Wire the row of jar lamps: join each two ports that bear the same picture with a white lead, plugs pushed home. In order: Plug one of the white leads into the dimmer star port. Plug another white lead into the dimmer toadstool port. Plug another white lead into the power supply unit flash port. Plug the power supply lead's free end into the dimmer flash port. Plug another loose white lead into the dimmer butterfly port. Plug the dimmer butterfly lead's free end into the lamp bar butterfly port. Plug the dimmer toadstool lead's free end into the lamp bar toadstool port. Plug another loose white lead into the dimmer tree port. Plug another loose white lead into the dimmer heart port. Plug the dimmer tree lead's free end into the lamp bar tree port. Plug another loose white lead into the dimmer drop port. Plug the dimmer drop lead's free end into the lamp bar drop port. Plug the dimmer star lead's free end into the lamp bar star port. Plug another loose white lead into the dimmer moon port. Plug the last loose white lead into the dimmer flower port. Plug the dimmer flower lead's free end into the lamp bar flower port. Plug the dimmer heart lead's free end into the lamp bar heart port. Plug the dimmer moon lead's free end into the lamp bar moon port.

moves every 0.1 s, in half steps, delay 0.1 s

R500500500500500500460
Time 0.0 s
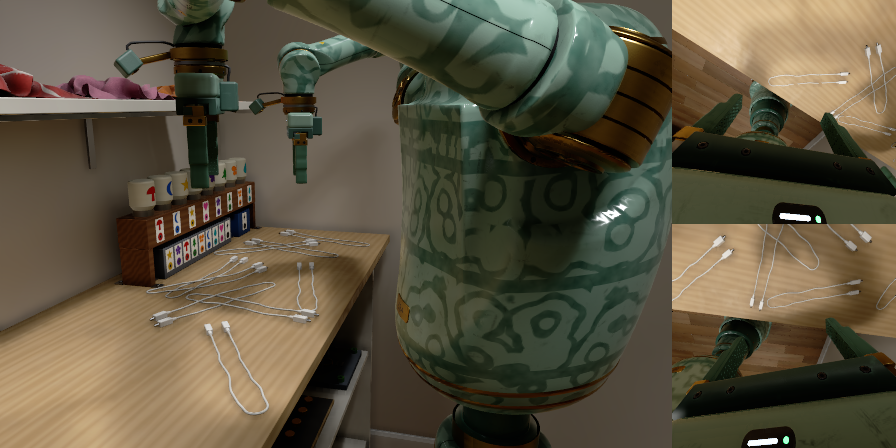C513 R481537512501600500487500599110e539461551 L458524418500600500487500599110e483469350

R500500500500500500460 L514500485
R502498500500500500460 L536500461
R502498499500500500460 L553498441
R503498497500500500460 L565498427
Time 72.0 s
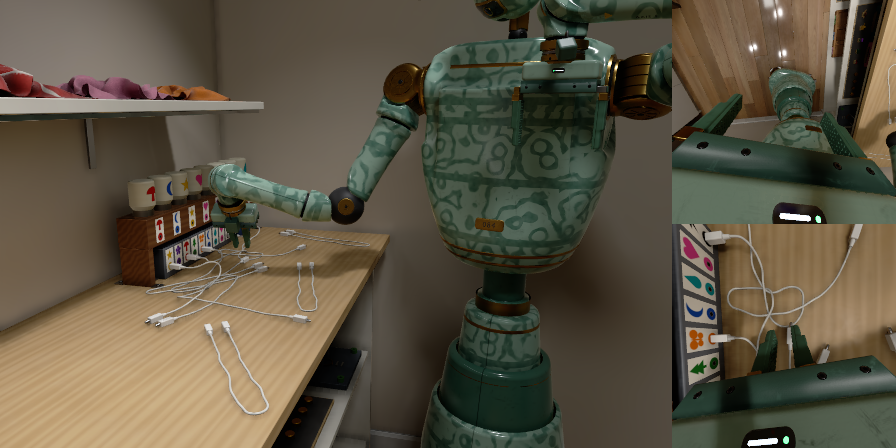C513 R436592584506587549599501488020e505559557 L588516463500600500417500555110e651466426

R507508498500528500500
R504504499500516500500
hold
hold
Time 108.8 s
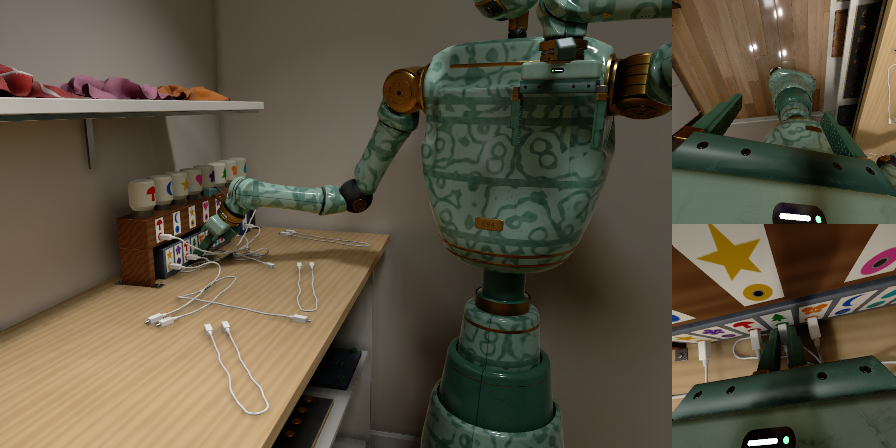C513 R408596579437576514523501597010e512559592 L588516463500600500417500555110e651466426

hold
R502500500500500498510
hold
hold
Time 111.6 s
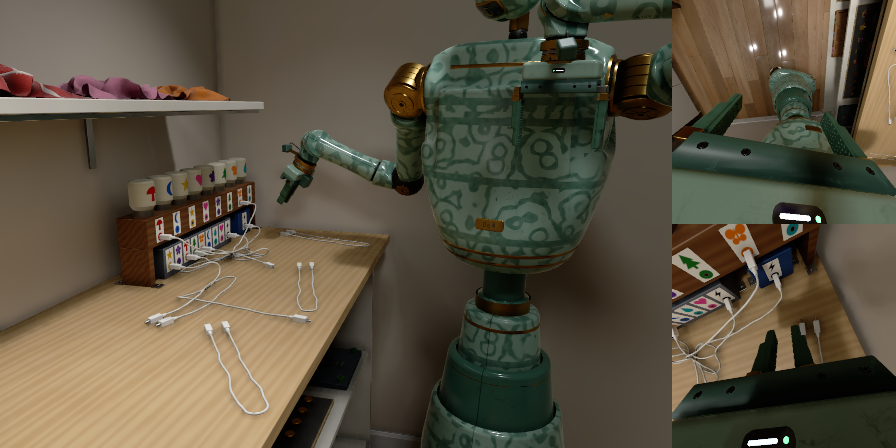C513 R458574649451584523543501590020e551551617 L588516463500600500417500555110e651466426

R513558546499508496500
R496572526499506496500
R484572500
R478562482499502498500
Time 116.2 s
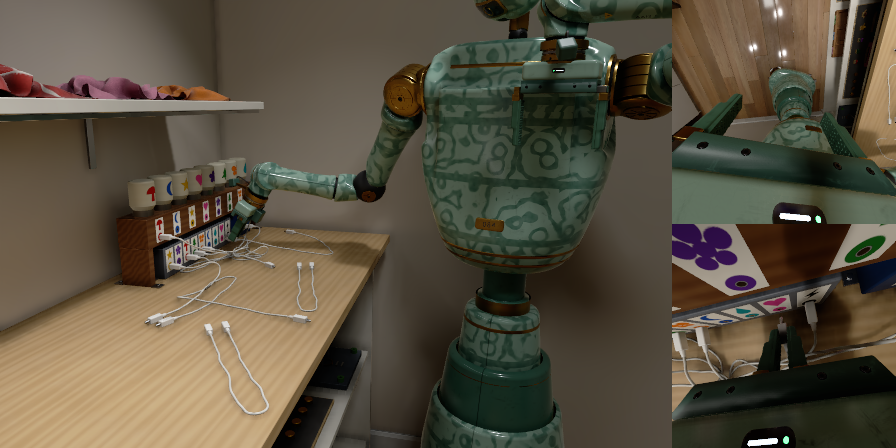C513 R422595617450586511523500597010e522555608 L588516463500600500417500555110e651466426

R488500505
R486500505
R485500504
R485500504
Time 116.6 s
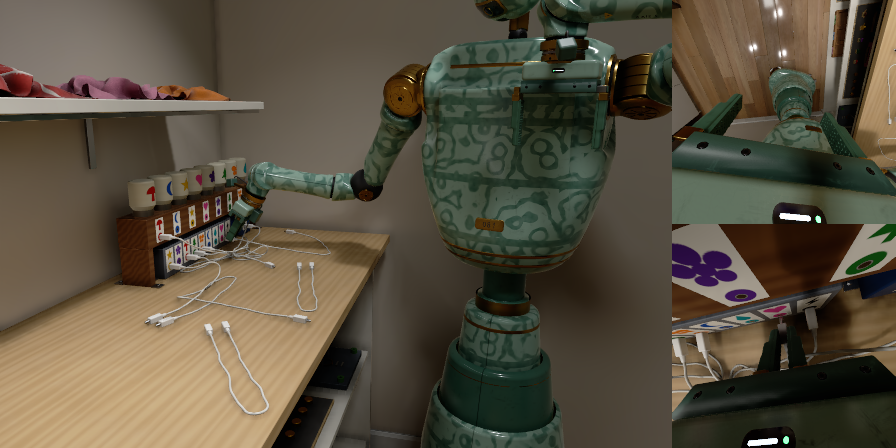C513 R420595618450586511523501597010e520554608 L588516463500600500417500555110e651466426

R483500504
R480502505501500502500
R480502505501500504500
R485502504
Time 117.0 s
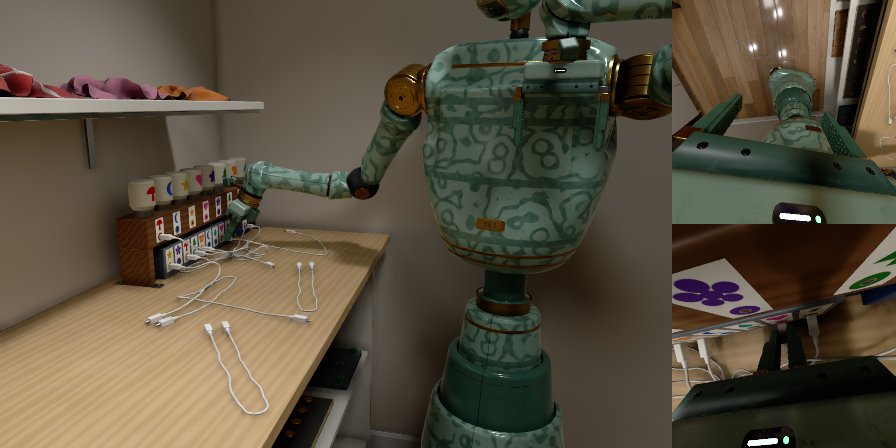C513 R418595618450586511523500597010e517553608 L589516463500600500417500555110e651466426

R493502502
R502502500
R506500499
R506500499500500500500
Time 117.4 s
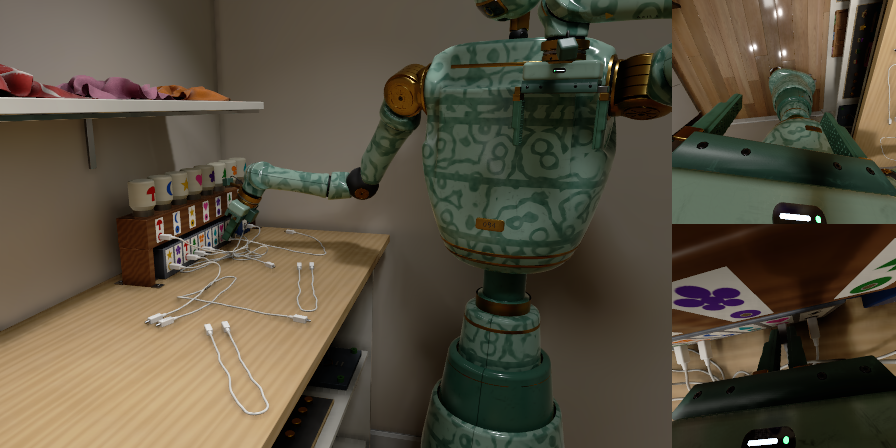C513 R417595618450586511523500597010e518553608 L588516463500600500417500555110e651466426

hold
hold
hold
R506500499500500498510
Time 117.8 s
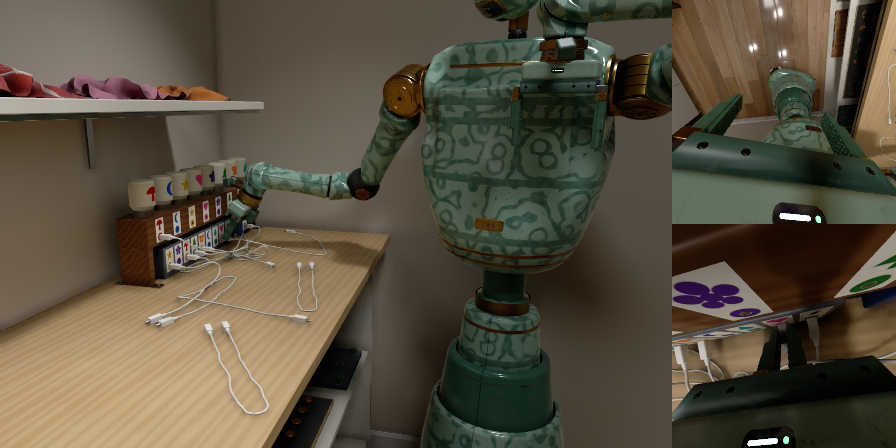C513 R418595618449585511523500597010e518553608 L588516463500600500417500555110e651466426

hold
hold
hold
R504488499
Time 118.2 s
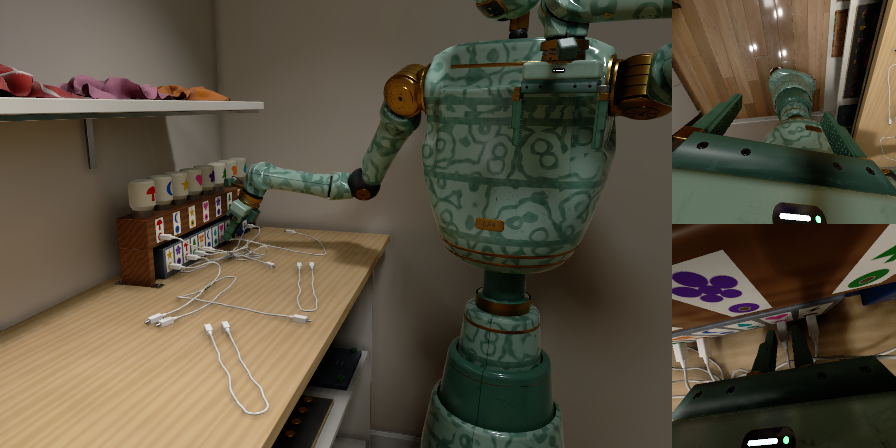C513 R418595618450586512523500597020e518553608 L588516463500600500417500555110e651466426

R515466496500500502500
R523458491500490502500
R520468486500476500500
R515480481500466500500
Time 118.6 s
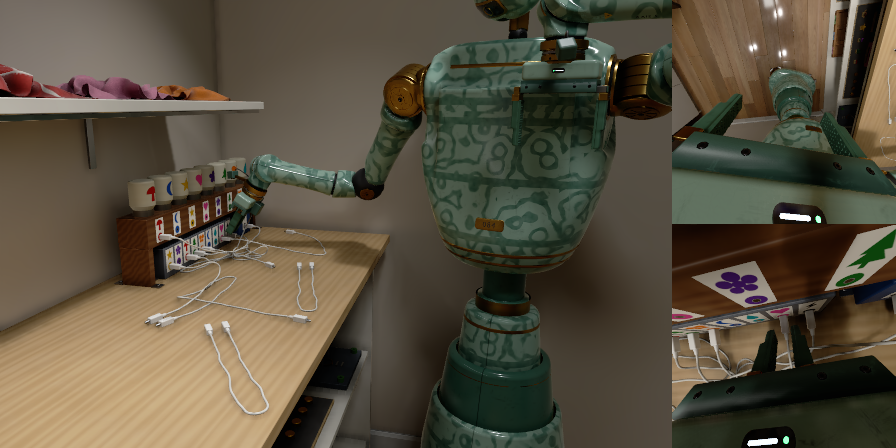C513 R422589617448585509518500598020e521553610 L588516463500600500417500555110e651466426

R512486478500460500500
R512488476500460500500
R511486474500460500500
R512486474500460500500
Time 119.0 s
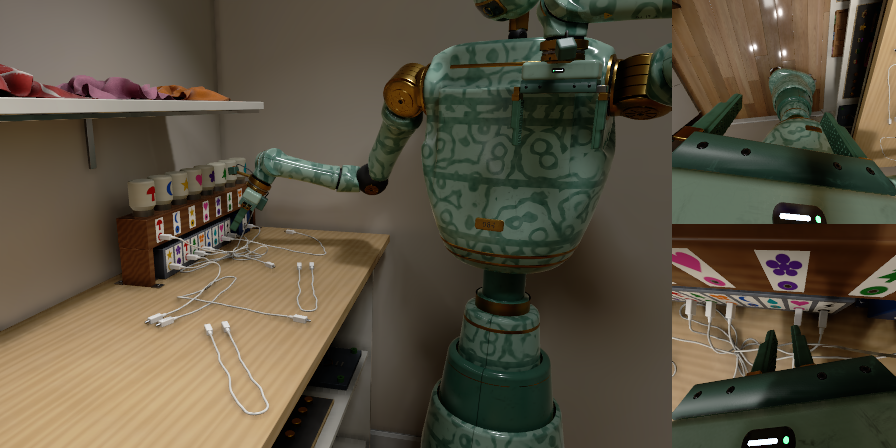C513 R424586611448585494489500599020e525551615 L588516463500600500417500555110e651466426

R515486473500462498500
R515488473499462498500e501490513
R515488471498460500500
R517490471500460500500
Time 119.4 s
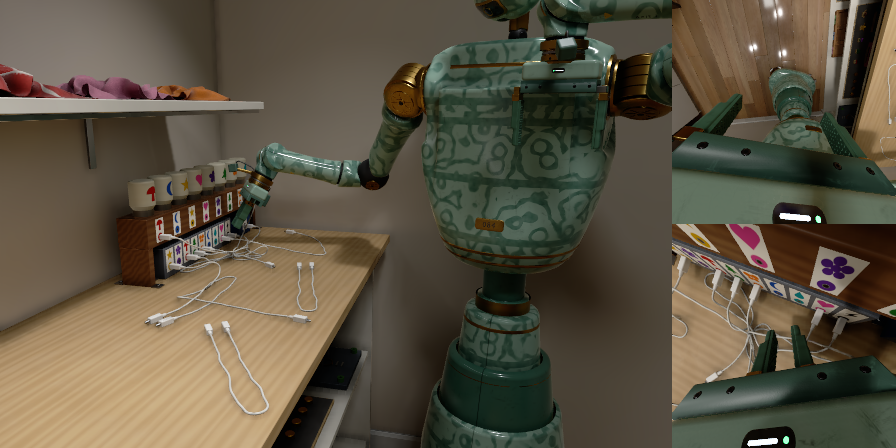C513 R428583605453586478457500590020e525547619 L588516463500600500417500555110e651466426

R520492470500462500500
R522494470500462500500
R522494470500462500500
R522496470500462498500
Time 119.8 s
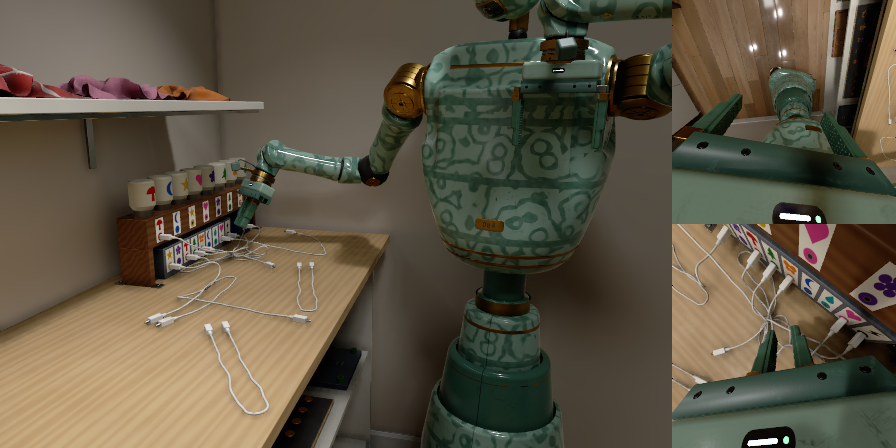C513 R432582599460586467436499576020e526545621 L588516463500600500417500555110e651466426

R522498470500460498500
R524500471498460500500e492496500
R524502471498462500500e492498498
R524502469500462500500e490496500
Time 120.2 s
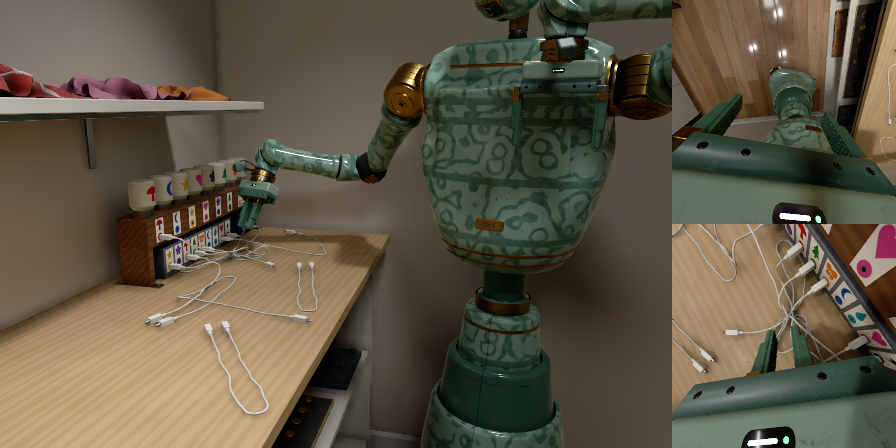C513 R437582593472586457416500554020e524543622 L588516463500600500417500555110e651466426

R522502470500462500500
R522504470500462498500
R523508473500460498500
R523510473500460500500
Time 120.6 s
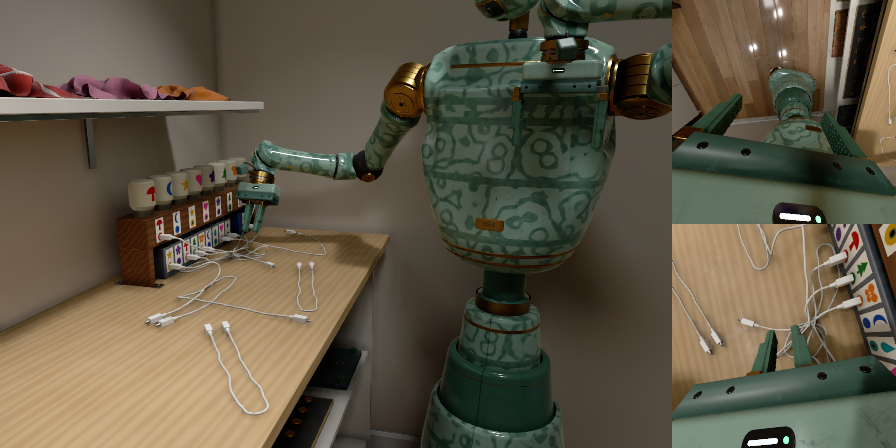C513 R442583586486586451404500528020e522542623 L588516463500600500417500555110e651466426

R523510473500462500500
R523510475500462500500
R522510477500462500500
R522512477500462500500e480502489
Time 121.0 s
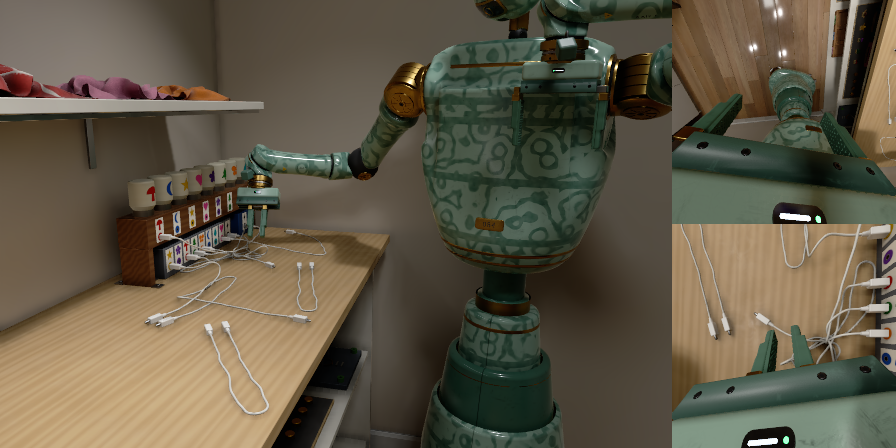C513 R447585580502586449400500496020e517541622 L588516463500600500417500555110e651466426

R520514478500460500500
R519516480500462500500
R519516480500462500500
R519516482500462500500
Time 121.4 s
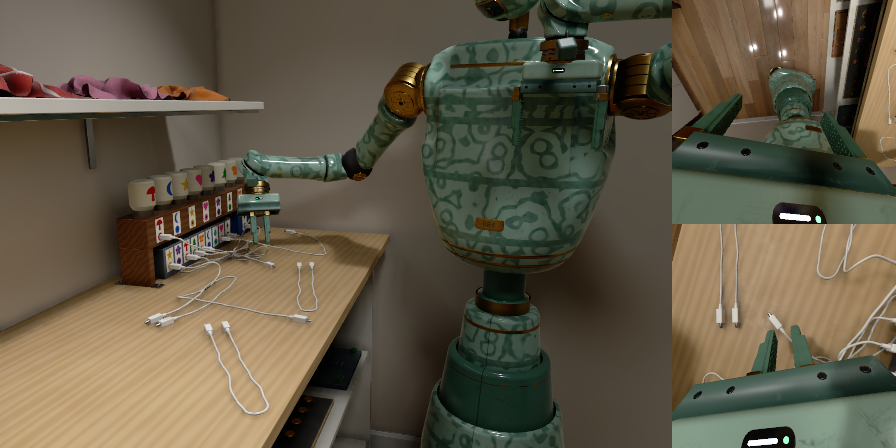C513 R451588576515586451404500470020e514541620 L588516463500600500417500555110e651466426

R519516482502460500500
R516518485502462500500
R515516487500462500500
R512512493500470500500
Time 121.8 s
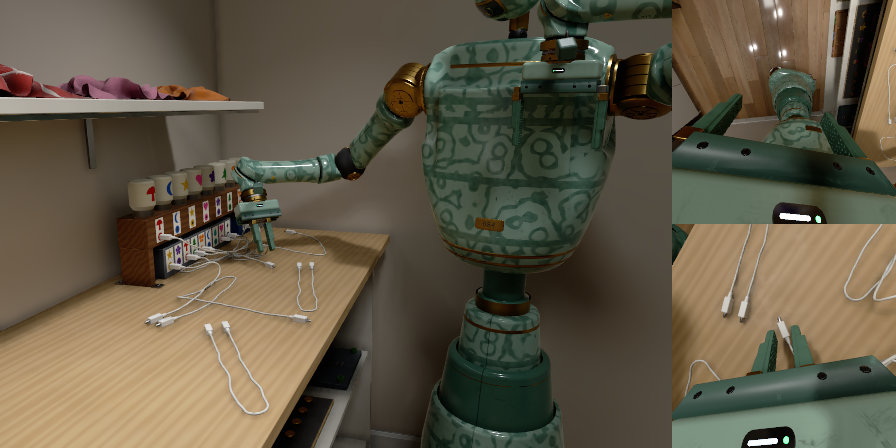C513 R455592572528587458417500444020e509540618 L588516463500600500417500555110e651466426

R505506497500486500500
hold
hold
R502512500500496500500
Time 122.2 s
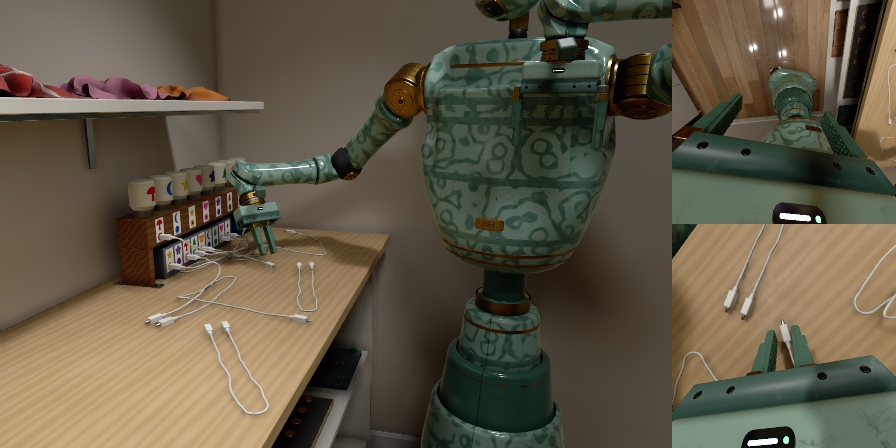C513 R456594571532586461423500436020e506540616 L588516463500600500417500555110e651466426

R504524499500492500500
R502526499500494500500e500518482
R500522500
R502518500
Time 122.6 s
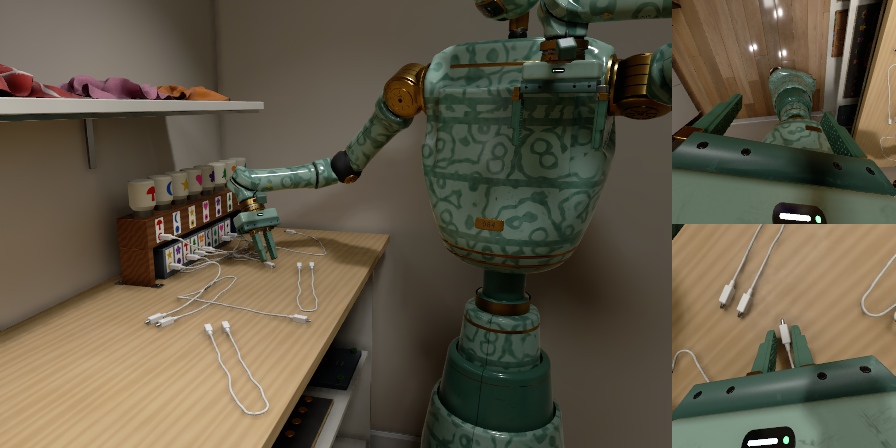C513 R456598571534586463426500433020e506542614 L588516463500600500417500555110e651466426

R502512500
R500506500
R500502500
hold
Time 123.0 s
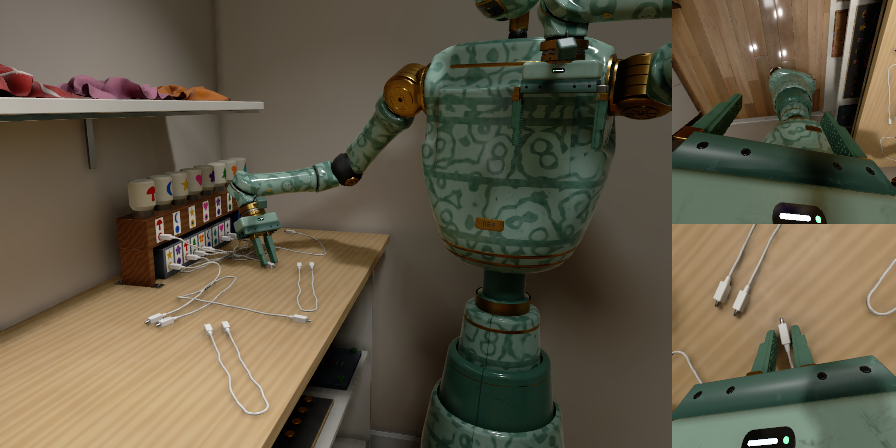C513 R456601571534586463426500433020e507544612 L588516463500600500417500555110e651466426

hold
R500500500500500500479
hold
hold
hold
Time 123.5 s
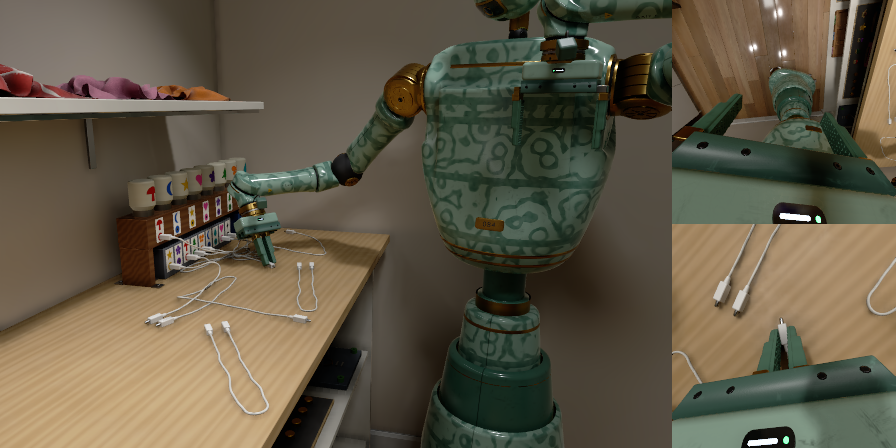C513 R456601571534586463426500433010e507544612 L588516463500600500417500555110e651466426

R500488500
R502470500
R499462504500508500500
R493466511500522500500
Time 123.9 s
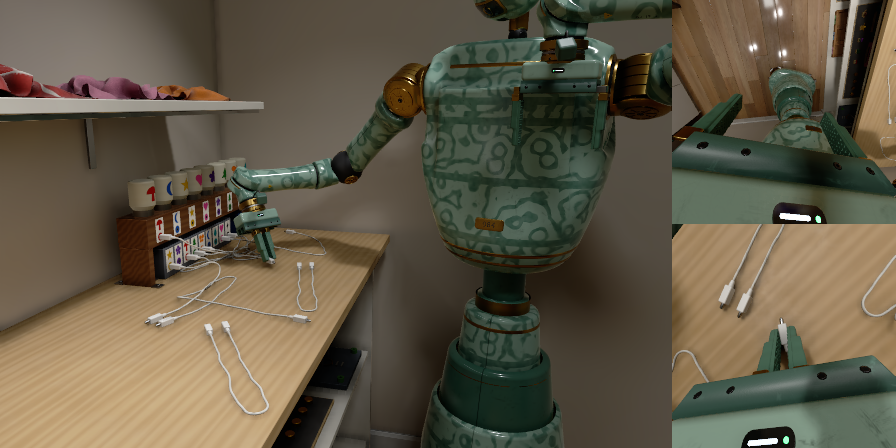C513 R456597571533587463426500433010e506542614 L588516463500600500417500555110e651466426

R490472516498534500500
R487478519498538500500
R487478521500538500500
R486478523500538498500e525502514
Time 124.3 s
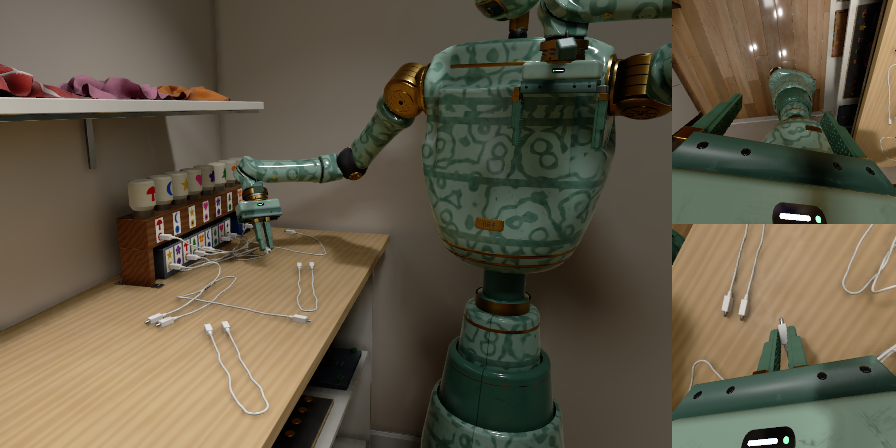C513 R454591575523586455411499454010e510540619 L588516463500600500417500555110e651466426

R486480525500538498500
R483480527500538500500
R483478529500538500500
R485478529500536500500
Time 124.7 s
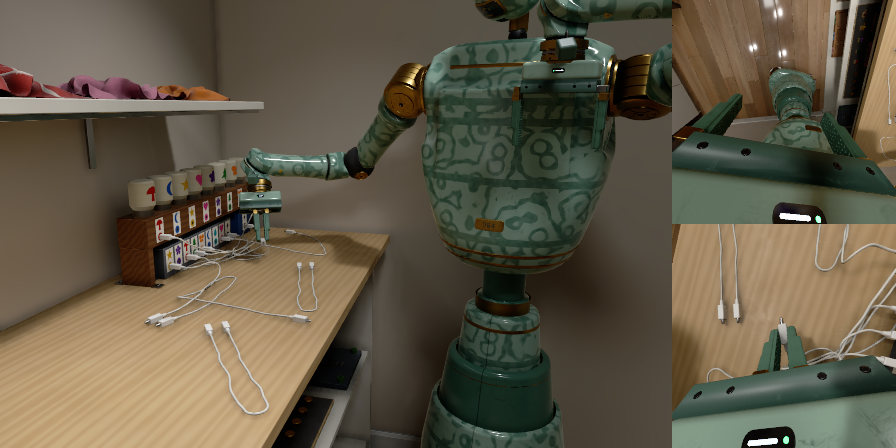C513 R450586580510586450402500481010e515540622 L588516463500600500417500555110e651466426

R485478529500536500500
R482480533500538500500
R482480533500538502500
R483482535500538500500
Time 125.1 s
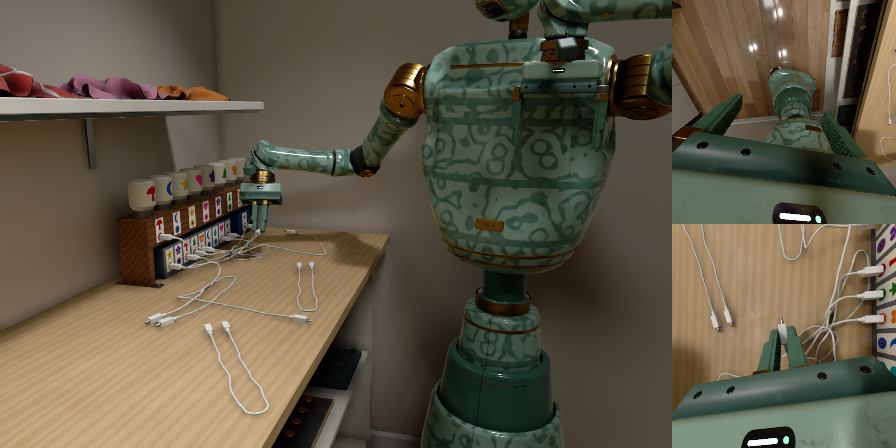C513 R446582587496586449400500509010e520539625 L588516463500600500417500555110e651466426

R483482535500536500500e518502502
R481482535500536500500
R481484535500538500500
R481486536500538500500
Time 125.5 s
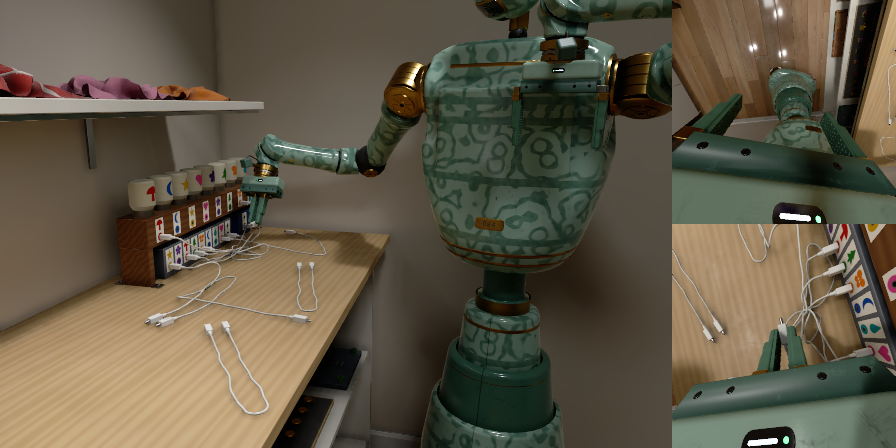C513 R442578594482586452407500536010e524539626 L588516463500600500417500555110e651466426

R482486539500538500500
R482486539500536500500
R482488539500536500500
R482490539500538502500
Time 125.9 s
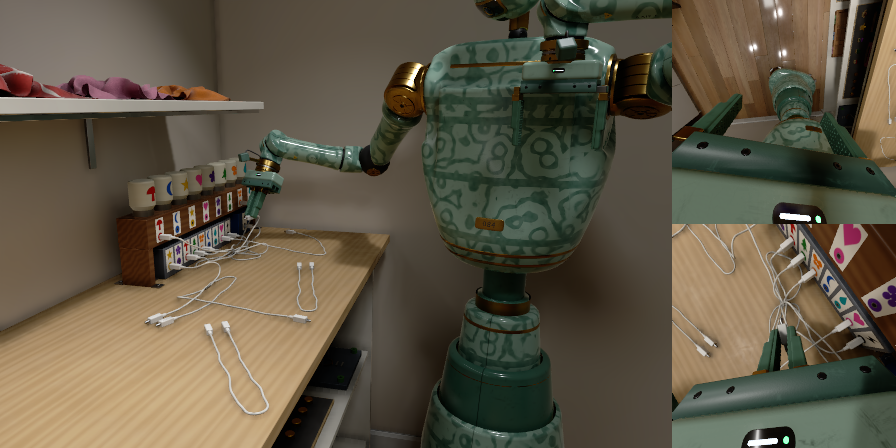C513 R438575602470586459420501560010e527538627 L588516463500600500417500555110e651466426

R483490537501538502500e509508498
R485490537502538500500e505506497
R485494537500538500500
R485496537500536500500
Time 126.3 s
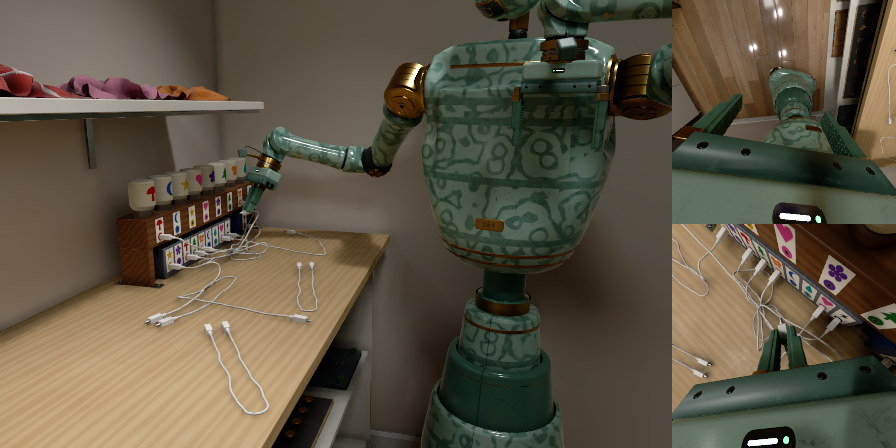C513 R435573611459586469441500580010e528539627 L588516463500600500417500555110e651466426

R485496537500536500500
R485496536500538500500
R485498536502538500500
R488500534502538500500
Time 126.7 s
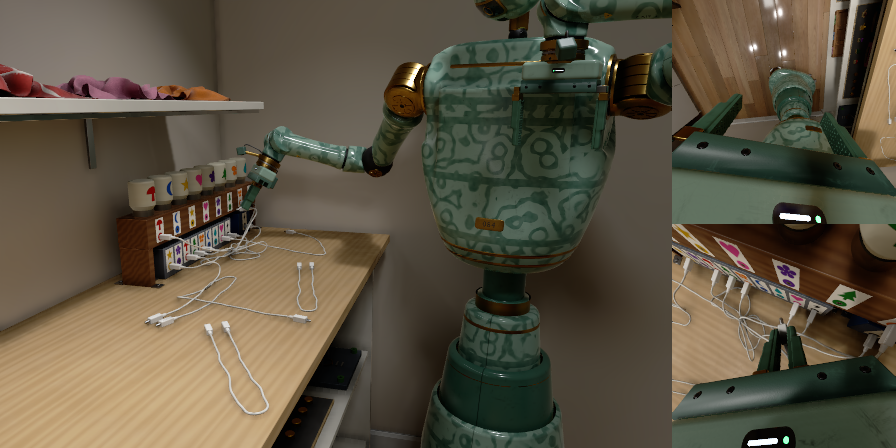C513 R431573619452586482465501594010e529539627 L588516463500600500417500555110e651466426

R488502534500536500500
R490502533500536500500e494510490
R490502533502538500500
R492504531502540500500
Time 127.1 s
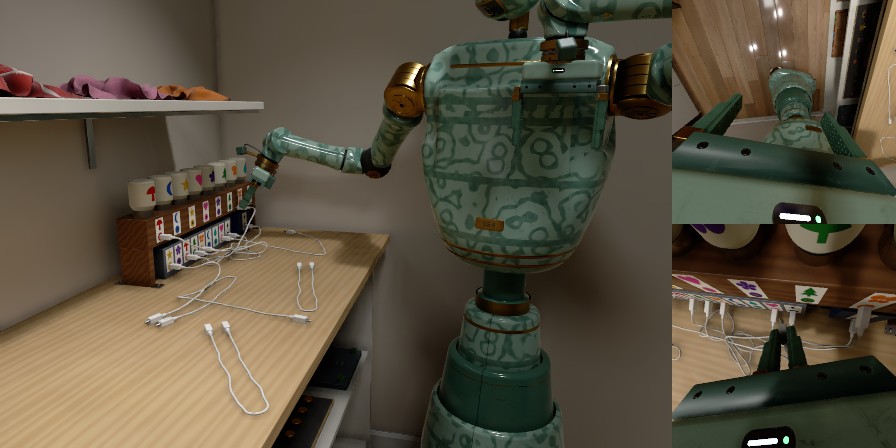C513 R428573626449586495492501600010e528540626 L588516463500600500417500555110e651466426

R491504527500538500500
R492504525500536500500
R493504519502528500500
hold
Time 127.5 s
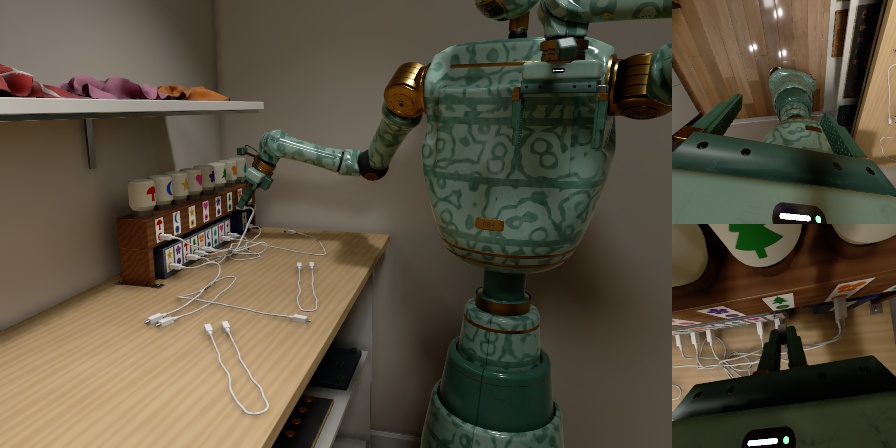C513 R426574632450586510520501598010e526541624 L588516463500600500417500555110e651466426

hold
R502498500500500500500
hold
hold
R493500502498500500500
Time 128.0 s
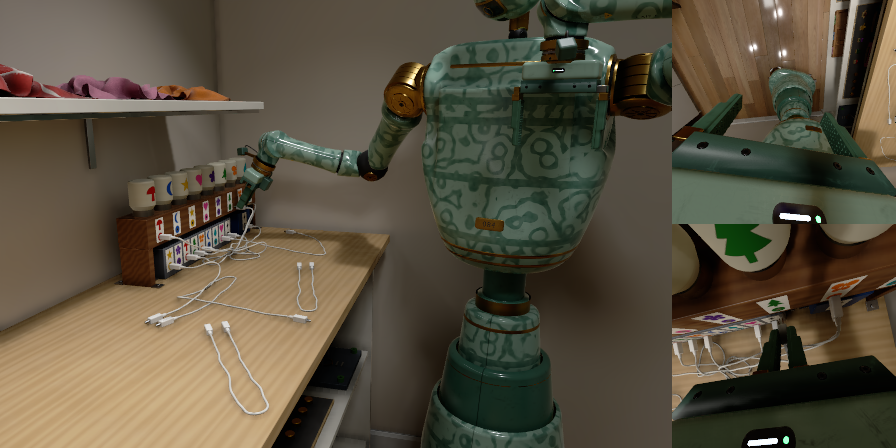C513 R426574632450586512523500597010e525542624 L588516463500600500417500555110e651466426

R485500503
R483500502
R485500504
R485498504
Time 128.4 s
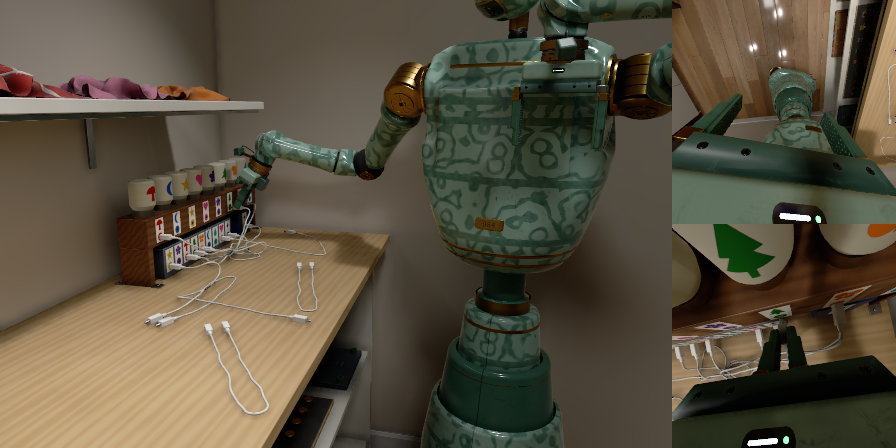C513 R423575633450586511523501597010e522541624 L588516463500600500417500555110e651466426

R485500504
R480500505501500502500
R478500507501500504500
R480500505
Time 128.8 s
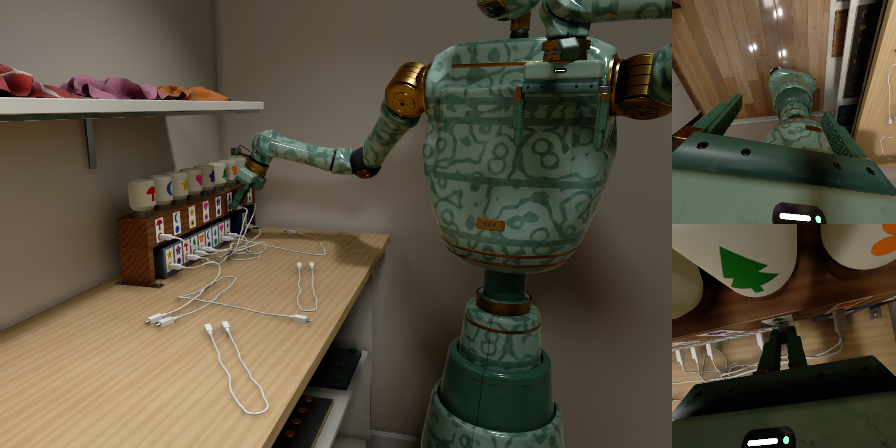C513 R421575633451586511523501597010e520540624 L589516463500600500417500555110e651466426

R487500503
R495500503501500504500
R504500501
R506500499501500502500
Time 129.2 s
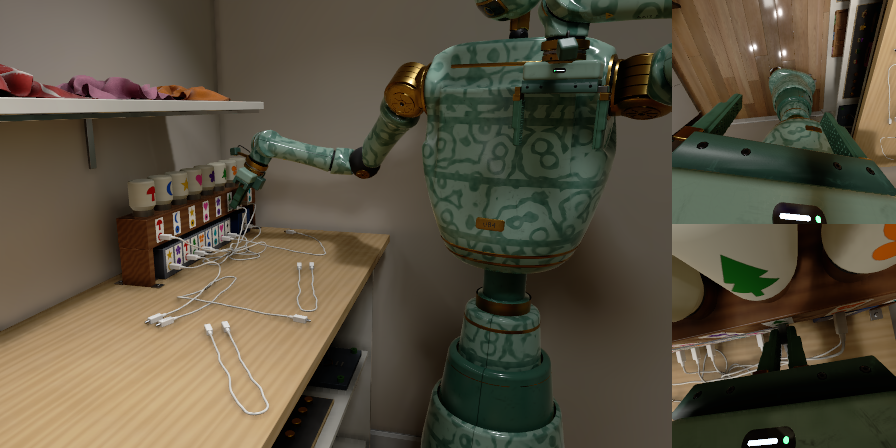C513 R421575633450586511523501597010e519540623 L588516463500600500417500555110e651466426

R504500499500500500500
hold
hold
R504500499500500498510
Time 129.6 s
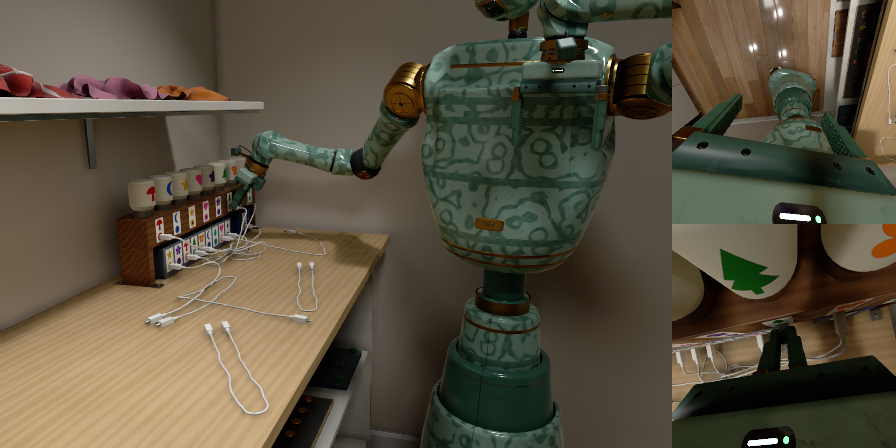C513 R421575633449586511523501597010e520541623 L588516463500600500417500555110e651466426

hold
hold
hold
R502496500
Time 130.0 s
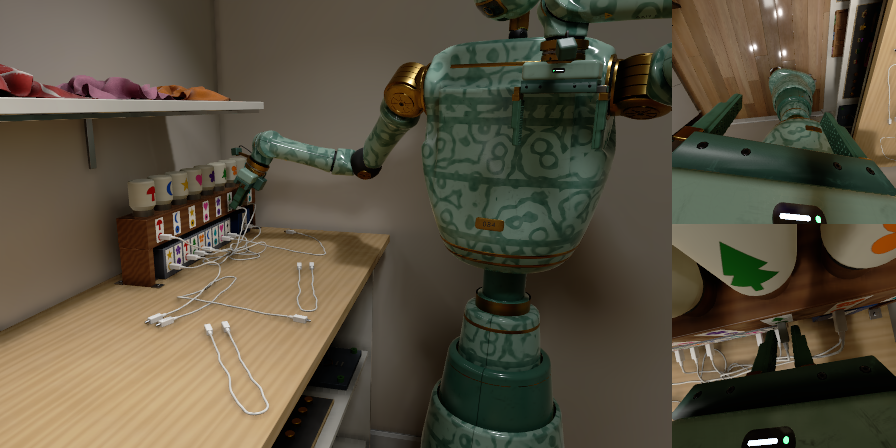C513 R422575633450586512523500597020e520540624 L588516463500600500417500555110e651466426

R511476498498500501500
R522458493
R534464477500508500500
R542480461500518500500
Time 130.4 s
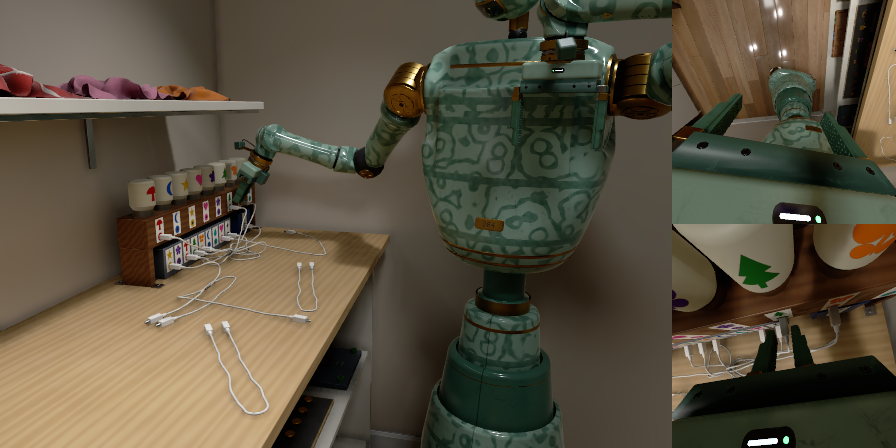C513 R426568631450586512525501597020e524540625 L588516463500600500417500555110e651466426

R546498447500528500500
R550508440500534498500
R553516433499536498500
R556522429499538498500
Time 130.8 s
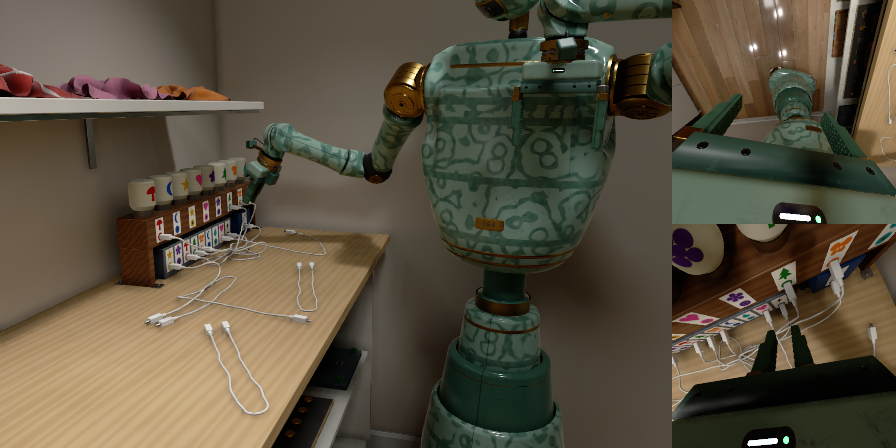C513 R437569618454586523547501588020e529545622 L588516463500600500417500555110e651466426

R557526425500540498500
R557530425500540498500
R558534422499540498500
R558534422499540498500
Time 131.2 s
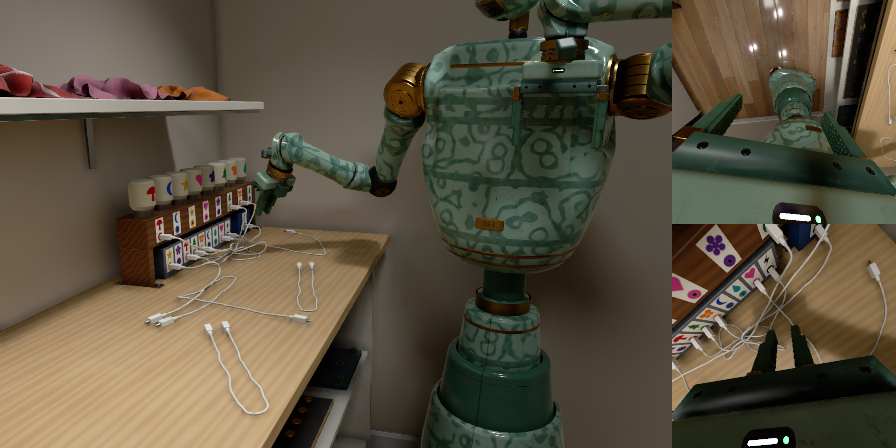C513 R448575605462586534568501573020e531552615 L588516463500600500417500555110e651466426

R558536422500540500500
R558536422500540500500
R558536422499540498500
R555538425499538498500
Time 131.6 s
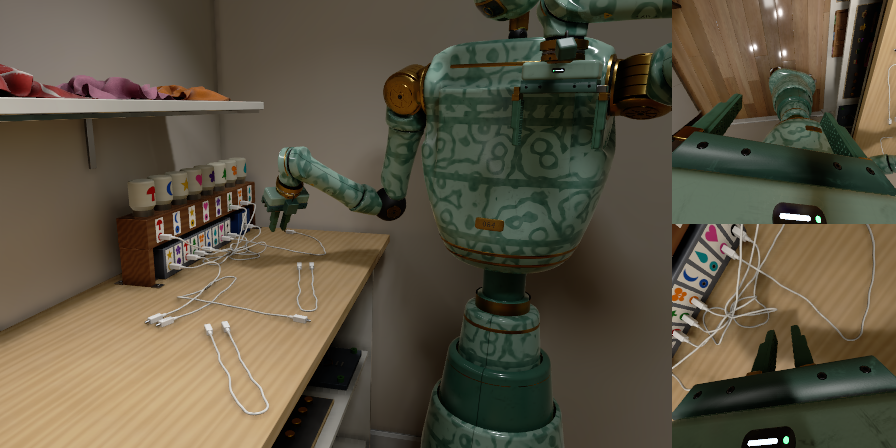C513 R460582588474586543587502550020e535564593 L588516463500600500417500555110e651466426

R552538428500536498500
R549536434500534498500
R543530443498530500500
R534526455498524500500
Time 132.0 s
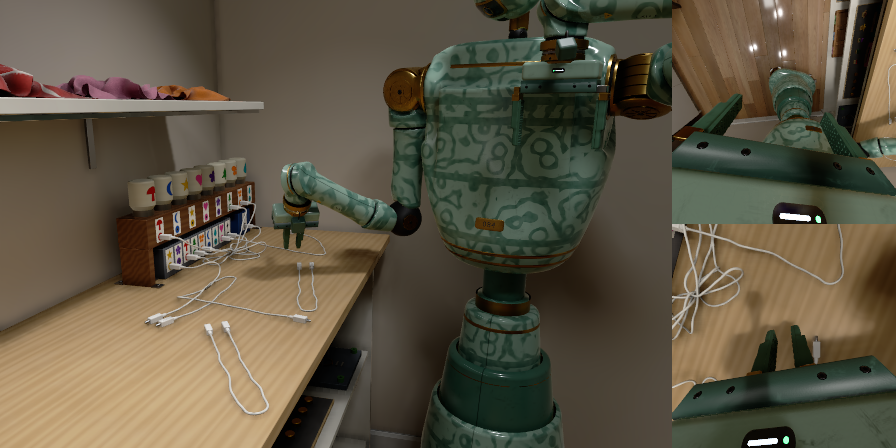C513 R471590574487587548597501525020e542569570 L588516463500600500417500555110e651466426

R519514474500512500500
hold
hold
R500500502
hold
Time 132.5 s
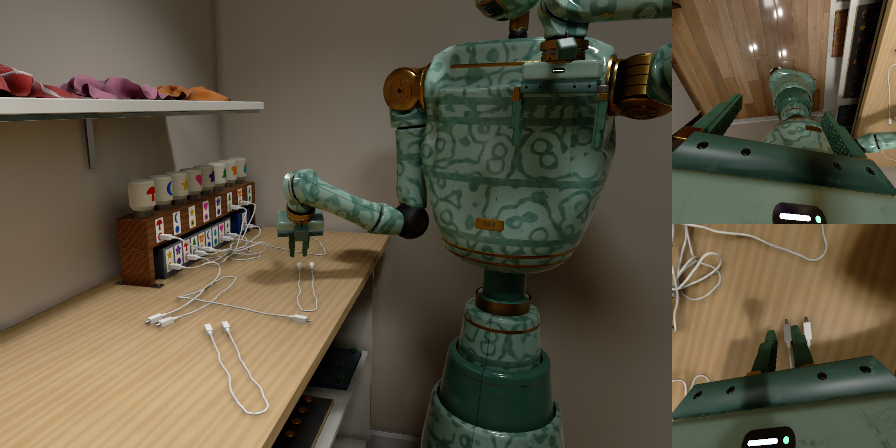C513 R474593569491587548598501518020e545569563 L588516463500600500417500555110e651466426

hold
R503506503500514500500e493500494
R507514506500524498500
R505520503500518498500
R502524500
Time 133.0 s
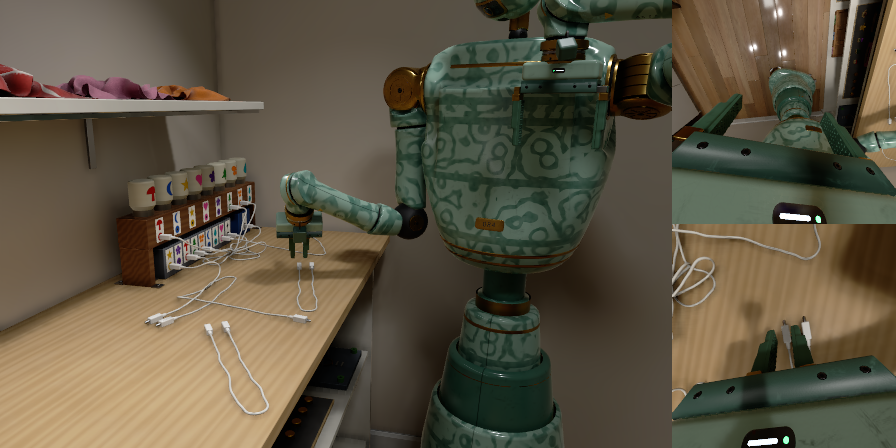C513 R475595570495587549600500509020e544569561 L588516463500600500417500555110e651466426

R500524500
R500522502
R500518502
R500512500
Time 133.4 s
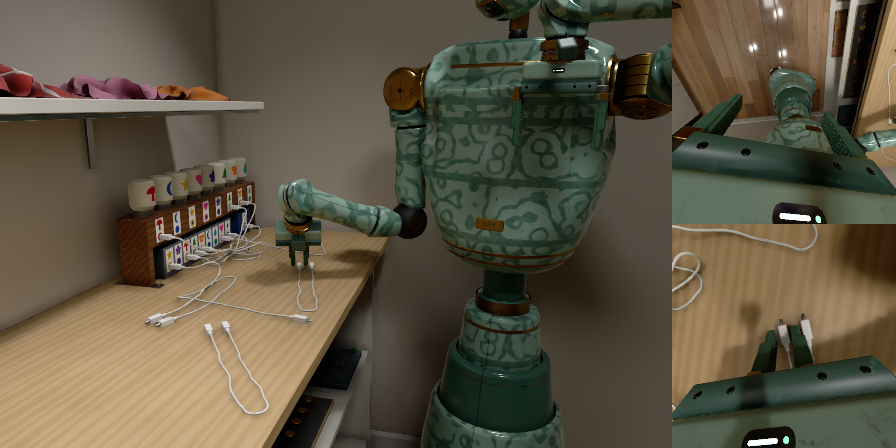C513 R475600570497587549600500506020e544569563 L588516463500600500417500555110e651466426

Re503500497
hold
R500500500
hold
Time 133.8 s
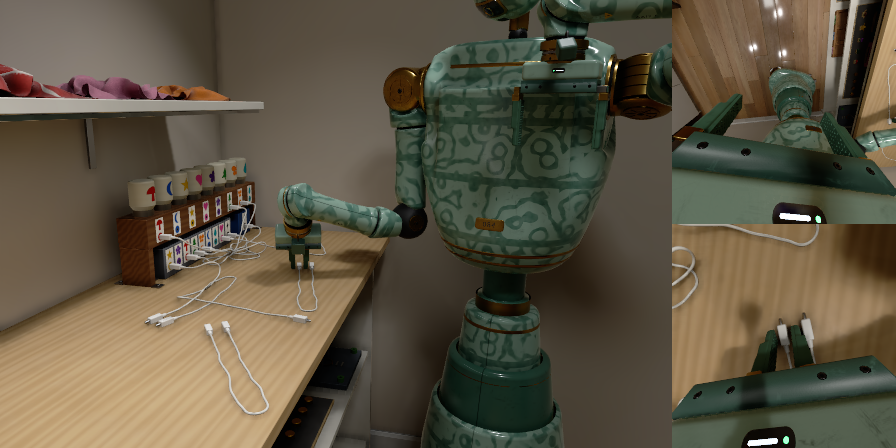C513 R475601569497587549600500506020e544569564 L588516463500600500417500555110e651466426

R500500500500500500479
hold
hold
hold
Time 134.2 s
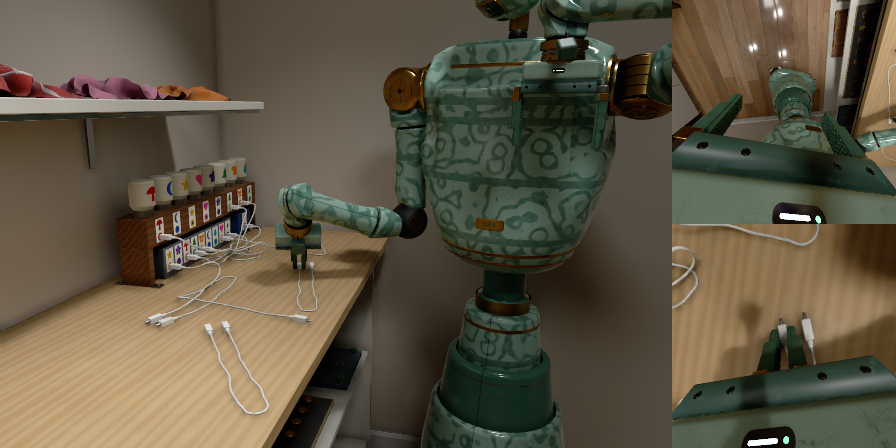C513 R475601569497587549600500506010e544569564 L588516463500600500417500555110e651466426

R502496500
R501480502
R497462503500498500500e493500488
R481456512500488500500e483500496
R461456525500476500500e474500506
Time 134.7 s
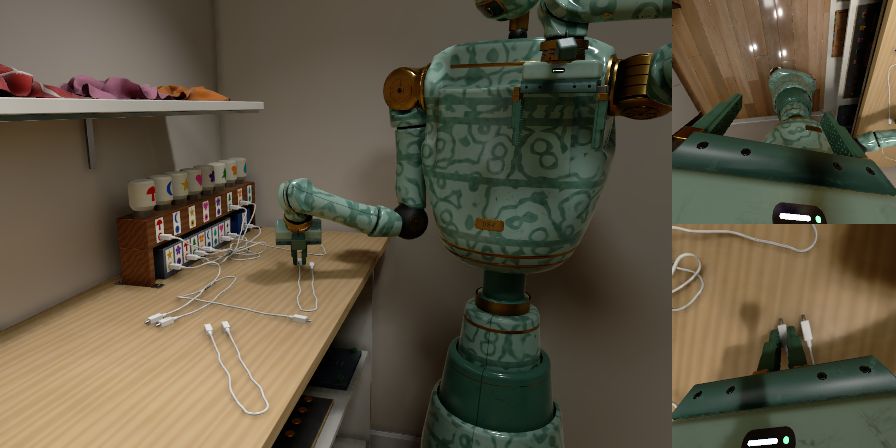C513 R475596570496587549600500508010e543569562 L588516463500600500417500555110e651466426

R446458536500466500500e467500519
R439460541502462500500e461500534
R433464546502460500500e456496553
R429468548500460500500e452492571
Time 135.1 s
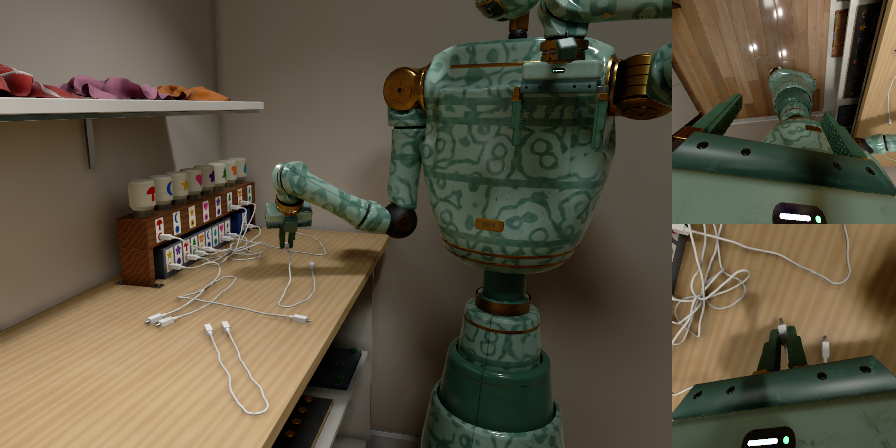C513 R464588576486587547596500529010e537569566 L588516463500600500417500555110e651466426

R424470549500460502500e449484584
R424474549500460502500e452476595
R424480549500462502500e455466602
R424486549500462502500
